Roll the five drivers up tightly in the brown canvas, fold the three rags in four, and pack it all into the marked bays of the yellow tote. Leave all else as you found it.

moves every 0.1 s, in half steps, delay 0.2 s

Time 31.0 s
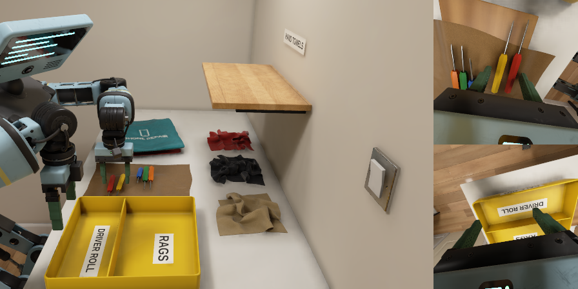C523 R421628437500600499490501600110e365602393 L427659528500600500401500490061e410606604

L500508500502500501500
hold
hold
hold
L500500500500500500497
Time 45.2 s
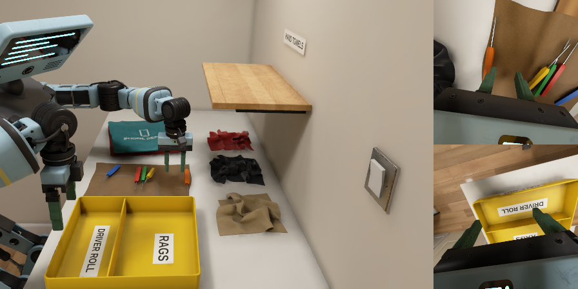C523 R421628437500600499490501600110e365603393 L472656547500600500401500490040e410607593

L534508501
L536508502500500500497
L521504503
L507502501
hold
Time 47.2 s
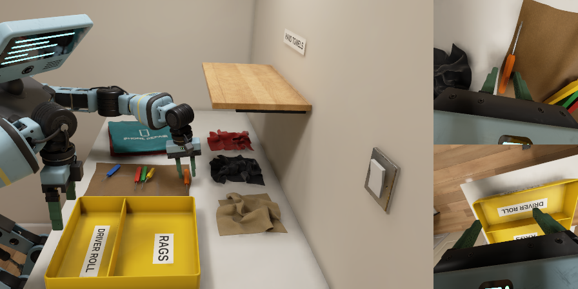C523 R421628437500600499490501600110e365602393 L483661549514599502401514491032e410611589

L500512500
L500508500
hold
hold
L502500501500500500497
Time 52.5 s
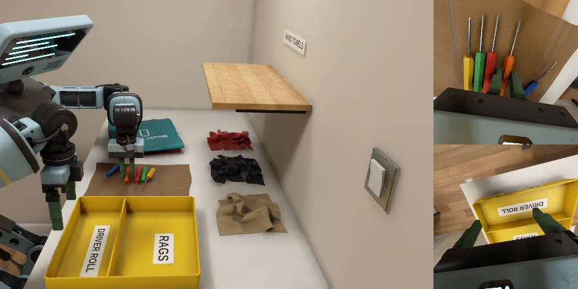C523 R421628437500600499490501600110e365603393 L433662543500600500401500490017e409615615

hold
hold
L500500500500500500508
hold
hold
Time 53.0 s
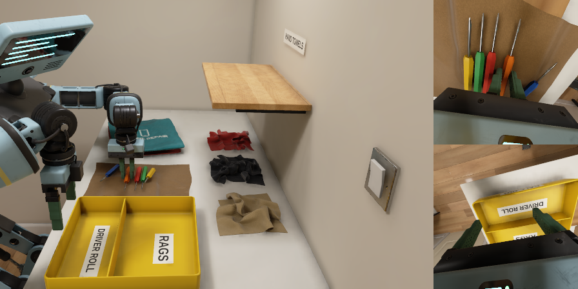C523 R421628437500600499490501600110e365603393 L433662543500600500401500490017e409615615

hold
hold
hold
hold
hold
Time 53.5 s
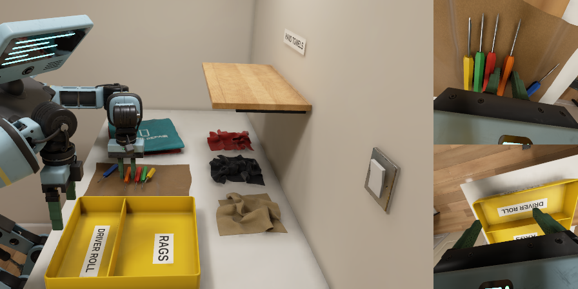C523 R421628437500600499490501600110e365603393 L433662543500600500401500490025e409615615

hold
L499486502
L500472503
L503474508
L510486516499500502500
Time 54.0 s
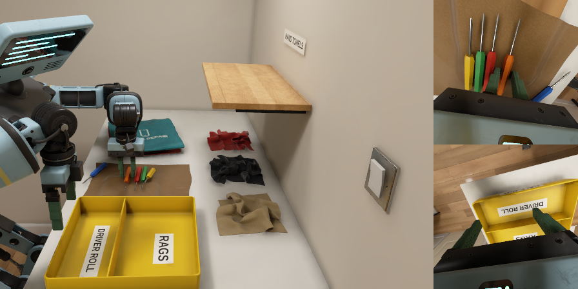C523 R421628437500600499490501600110e365603393 L433660543500600500401500490025e409615615

L518492531
L526496547
L531498556
L534498562
L532498557
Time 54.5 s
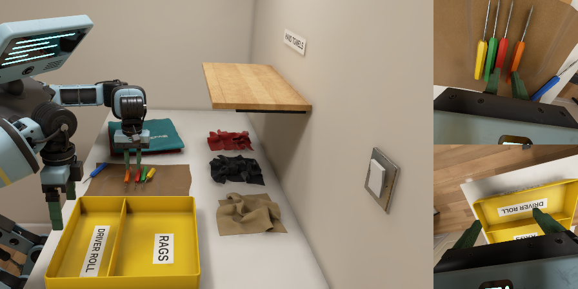C523 R421628437500600499490501600110e365603393 L437656551499600500401499490025e407613620

L529504552
L526518544
L522534533e493510517
L514536518
L505530507
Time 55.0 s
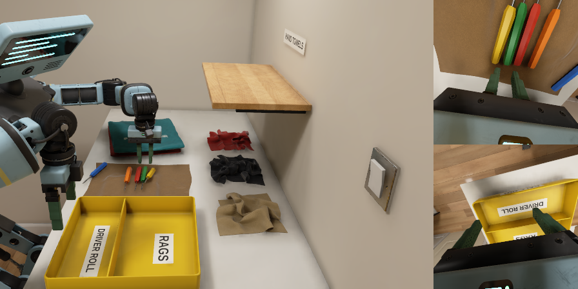C523 R421628437500600499490501600110e365603393 L445659565499600500401499490025e404614629

hold
L500506500
L500500500
hold
hold
L500500497
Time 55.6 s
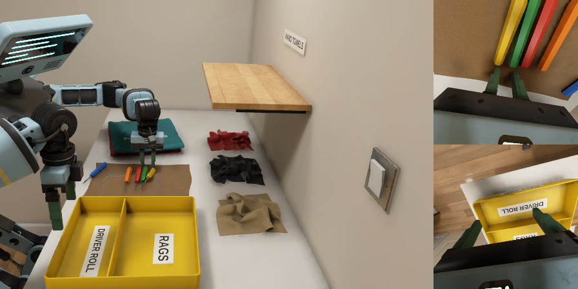C523 R421628437500600499490501600110e365602393 L446664567500600500401500490025e403617631

L501500496
L501500493
L501498490
L501498490
L501498490
L501500490
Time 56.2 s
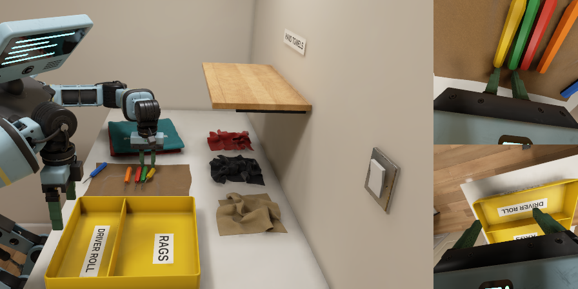C523 R421628437500600499490501600110e365602393 L446664565500600500401500490025e404617629

L502500489
L501500490
L501500490
L501498493
L500498494
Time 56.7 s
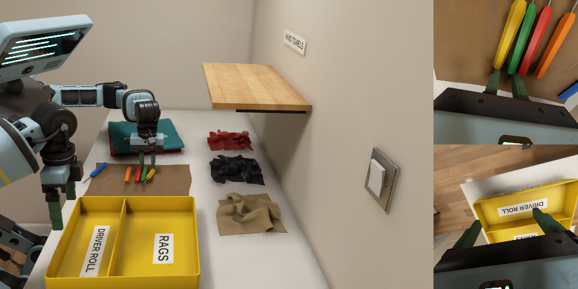C523 R421628437500600499490501600110e365602393 L447664563500600500401500490025e405617627

L500500497
hold
hold
hold
L499486504500498497503
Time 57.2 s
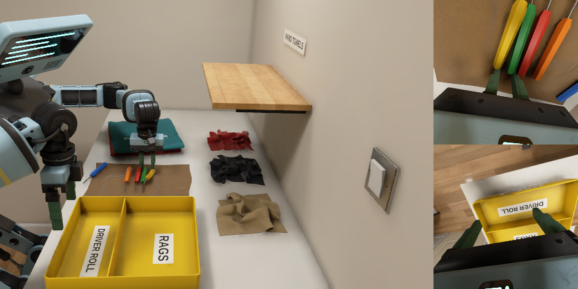C523 R421628437500600499490501600110e365602393 L447663561500600500401500490025e405617626

L495472509500498497509
L474462509500500500500
L446464503500502500503
L432476499500506500500e489484528
L427488495500512500500
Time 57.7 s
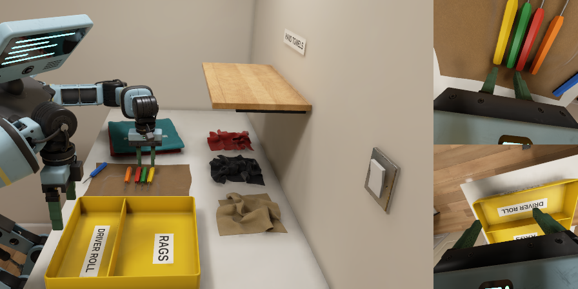C523 R421628437500600499490501600110e365602393 L444658562501600500401501489034e405614628

L427498492502516501500
L427500489500520503504
L426500488500522503500
L427502486500522500500
L431508485500522500500
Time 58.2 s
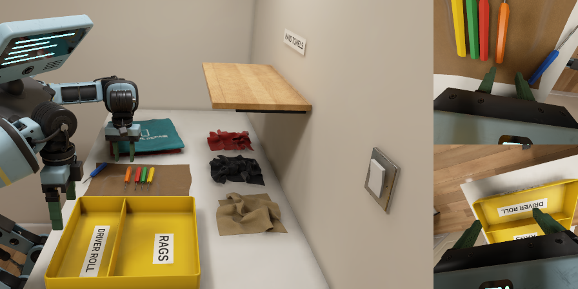C523 R421628437500600499490501600110e365603393 L425655561501600500400501501041e402613634

L435512486500522503500
L450518488500516503500e504504490
L467522489500510500500
L484514494500506500500
hold
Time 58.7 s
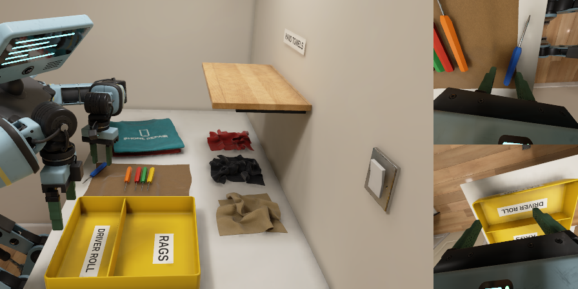C523 R421628437500600499490501600110e365603393 L407658557500600500402500520041e403615633

hold
L500502500
L497504500
L496508499500500500497
L496510499
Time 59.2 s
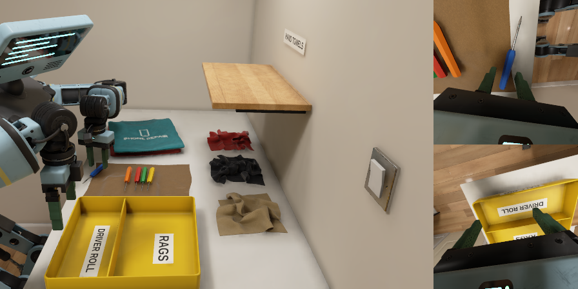C523 R421628437500600499490501600110e365603393 L405660556500600500403500523041e403615632

L496512499500500500497
L496512499
L498510499
L500510500
L500512500
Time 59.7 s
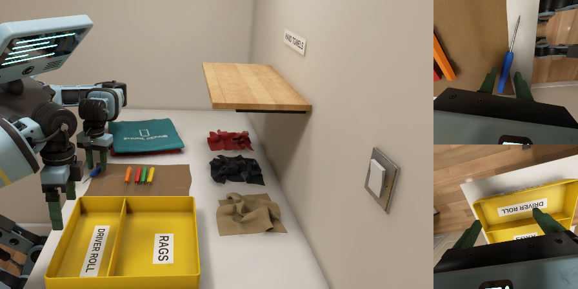C523 R421628437500600499490501600110e365603393 L404662555500600500403500523037e403617632

hold
hold
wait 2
L500500500499502502497
hold
L500502500500500500497
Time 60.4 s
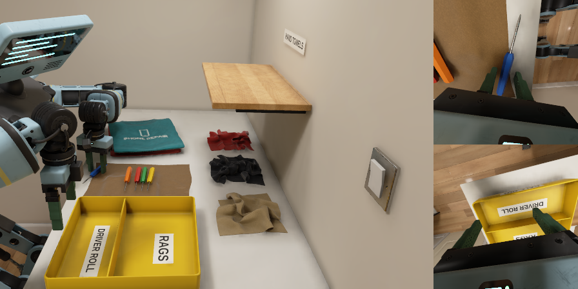C523 R421628437500600499490501600110e365603393 L404664555500600500403500523037e403618632

hold
L500500500500500500497
hold
L500500500500500500497
hold
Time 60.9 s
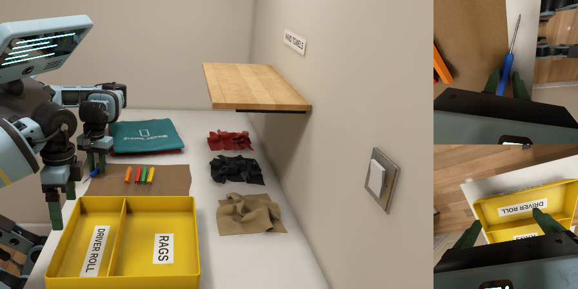C523 R421628437500600499490501600110e365603393 L404664555500600500403500524028e403619632

L500500500500500500497
hold
L500500500500500500497
hold
L500500500500500500497
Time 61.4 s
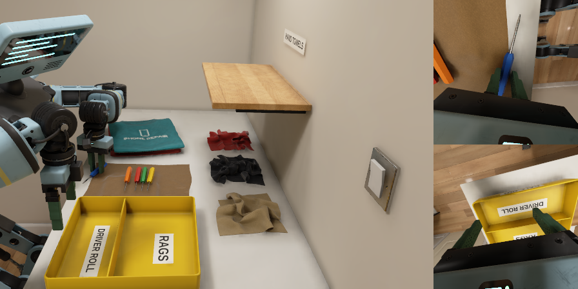C523 R421628437500600499490501600110e365603393 L404664555500600500403500524022e403619632

hold
L500500500500500500497
hold
hold
L500500500500500500497
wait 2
L501486498
L503472497500498500500
L509470492502494501500
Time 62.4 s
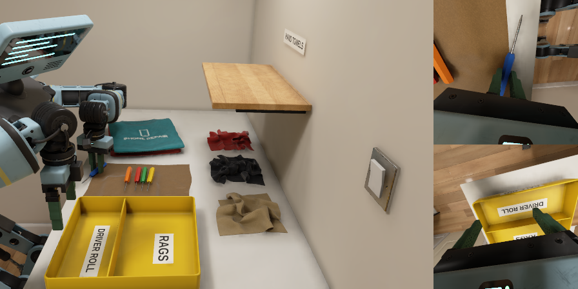C523 R421628437500600499490501600110e365603393 L404664555500600500403500524017e403619632

L519476487502488501500
L533486478501480498500
L543492469501476498500
L550496464500474500500
L553498464498474499500
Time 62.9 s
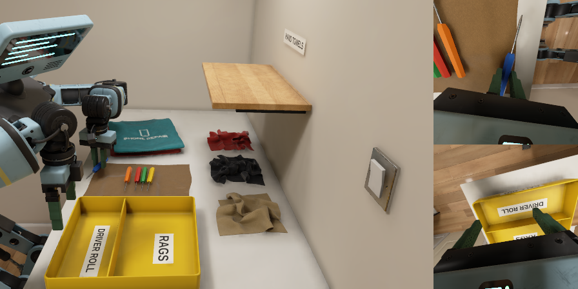C523 R421628437500600499490501600110e365603393 L408658553500600500401500515017e404615629

L550502470498478499500
L544508477500482500500
L534516485500488500500
L524518491500492497500
L511512496
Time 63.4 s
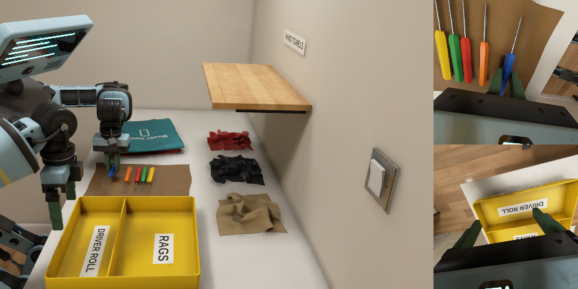C523 R421628437500600499490501600110e365603393 L421658544499600500400499493017e408615619

L503504500500500500500e500494500
L500500500
hold
hold
hold
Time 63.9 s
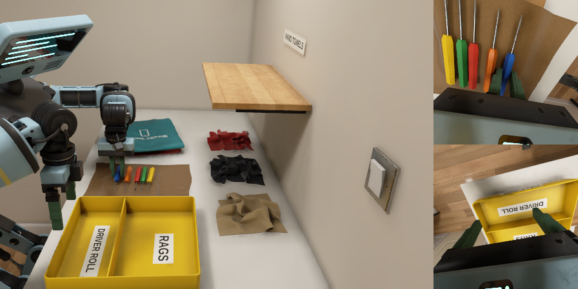C523 R421628437500600499490501600110e365603393 L425661543500600500401500490017e408615618

hold
hold
hold
L503500500
L503502500
L506502500
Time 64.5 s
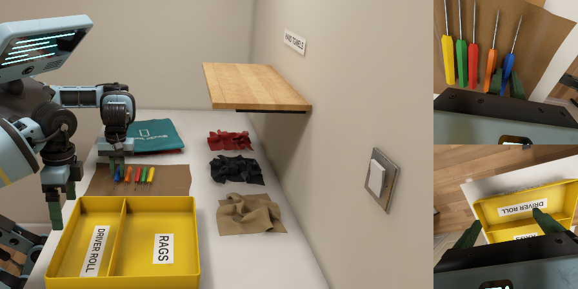C523 R421628437500600499490501600110e365603393 L425661543500600500401500490017e408615618

L507502501
L507502501
L507502501
L508502499
L508500499
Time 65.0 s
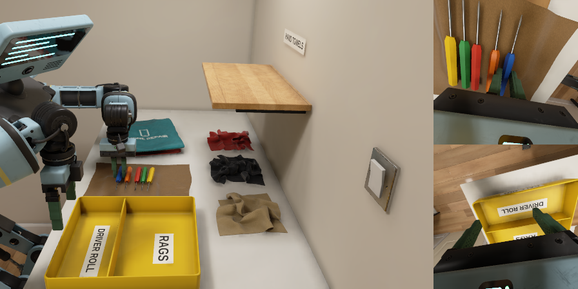C523 R421628437500600499490501600110e365603393 L426661543500600500401500490017e408615618

L507500501
L507500501
L507500501
hold
L503500500
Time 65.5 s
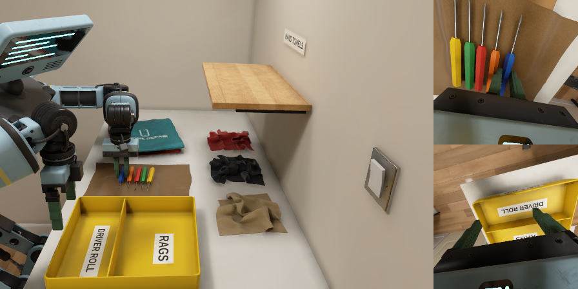C523 R421628437500600499490501600110e365603393 L428662544500600500401500490017e408615617

hold
hold
hold
L500500500500500500506
hold
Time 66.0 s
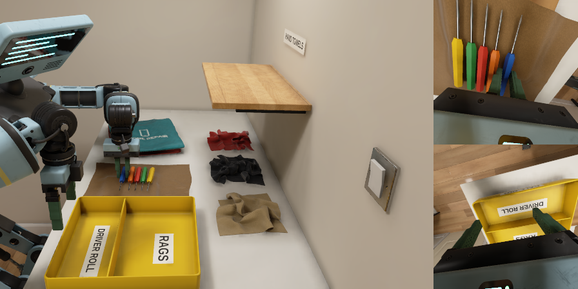C523 R421628437500600499490501600110e365603393 L429662544500600500401500490017e408615617

hold
hold
hold
hold
hold
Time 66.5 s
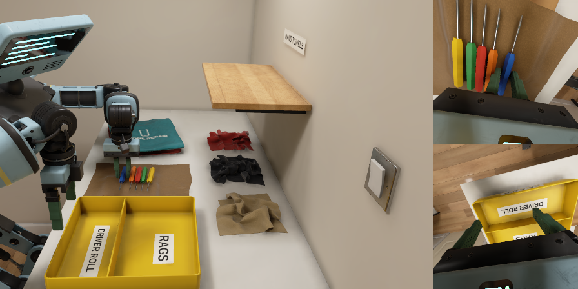C523 R421628437500600499490501600110e365603393 L429662544500600500401500490023e408615617

hold
L500494500
L500488500
L500480500498500499500
L497476500
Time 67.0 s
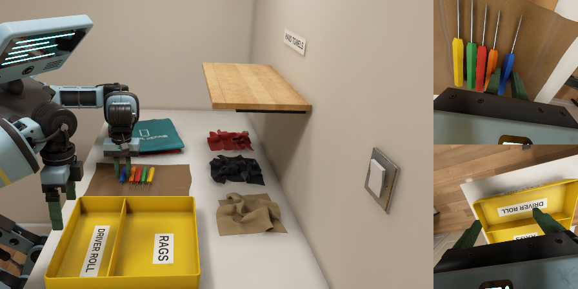C523 R421628437500600499490501600110e365603393 L429661544500600500401500490023e408615617

L499480502
L500486500
L500492500
hold
hold
